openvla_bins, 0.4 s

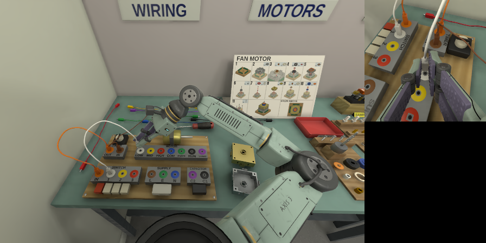R -151 73 527, -74 61 27, -29 -66 69, 10. Base. Camera 502, 0 -73 -69

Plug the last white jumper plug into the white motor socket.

128 138 138 128 128 128 0 128 128 128
